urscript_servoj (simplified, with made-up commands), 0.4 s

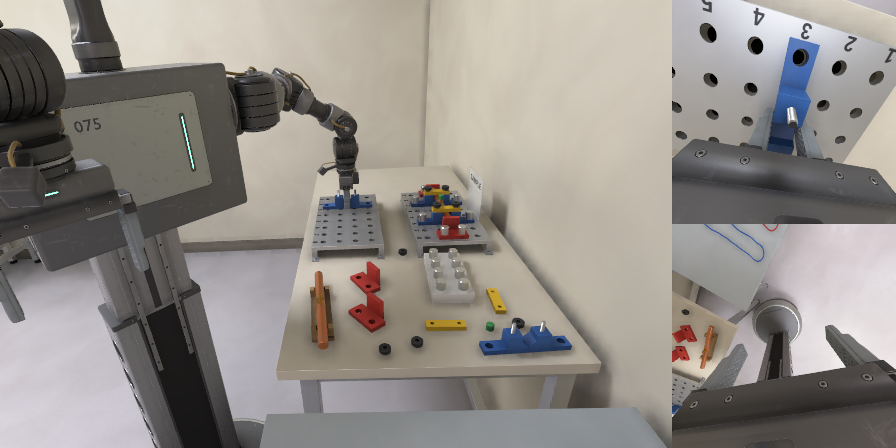R joints 119 27 -82 138 -84 33 -155, 352 -159 390, 0 0 -100, 0 -100 0, 110. L joints 90 138 -125 79 -55 6 78, -133 720 61, 0 0 -100, -70 71 0, 30. Torso joints 860. Camera 803 -197 611, -67 61 -43, 69 72 -6
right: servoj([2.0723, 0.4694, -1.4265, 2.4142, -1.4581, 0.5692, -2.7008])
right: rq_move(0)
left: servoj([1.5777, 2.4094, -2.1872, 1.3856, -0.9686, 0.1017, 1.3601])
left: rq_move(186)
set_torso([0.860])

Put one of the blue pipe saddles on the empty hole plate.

right: servoj([2.0717, 0.4711, -1.4268, 2.4150, -1.4581, 0.5686, -2.7017])
left: servoj([1.5889, 2.4087, -2.1991, 1.3802, -0.9629, 0.0973, 1.3569])
left: rq_move(255)
